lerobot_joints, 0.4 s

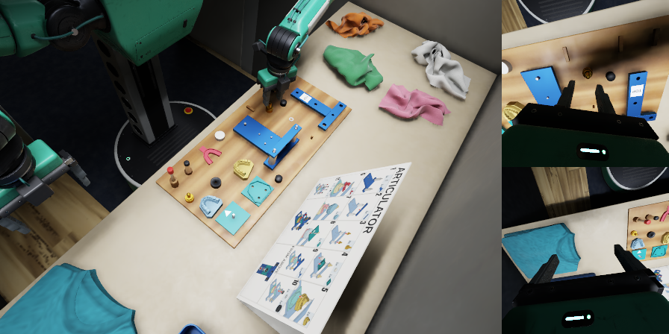R joints 7 107 6 110 110 -96 20, 429 -522 1087, 0 0 -100, 0 100 0, 110. L joints 91 36 -98 119 87 -83 62, 478 109 880, 1 0 -100, 35 94 0, 41. Torso joints 567. Base. Camera 805 -487 1612, -26 42 -87, 77 63 7
{"right_j1.pos": 7.3, "right_j2.pos": 106.9, "right_j3.pos": 5.5, "right_j4.pos": 109.6, "right_j5.pos": 110.3, "right_j6.pos": -96.1, "right_j7.pos": 20.4, "right_grip.pos": 100, "left_j1.pos": 90.9, "left_j2.pos": 36.3, "left_j3.pos": -97.5, "left_j4.pos": 118.5, "left_j5.pos": 86.6, "left_j6.pos": -83.3, "left_j7.pos": 62.1, "left_grip.pos": 37, "t1.pos": 567.0, "forward.pos": 0.0, "left.pos": 0.0, "turn_left.pos": 0.0}

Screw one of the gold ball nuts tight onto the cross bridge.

{"right_j1.pos": 7.3, "right_j2.pos": 106.8, "right_j3.pos": 5.4, "right_j4.pos": 109.7, "right_j5.pos": 110.2, "right_j6.pos": -96.0, "right_j7.pos": 20.5, "right_grip.pos": 100, "left_j1.pos": 90.2, "left_j2.pos": 37.9, "left_j3.pos": -97.9, "left_j4.pos": 120.2, "left_j5.pos": 86.1, "left_j6.pos": -83.2, "left_j7.pos": 67.6, "left_grip.pos": 37, "t1.pos": 567.2, "forward.pos": 0.0, "left.pos": 0.0, "turn_left.pos": 0.0}
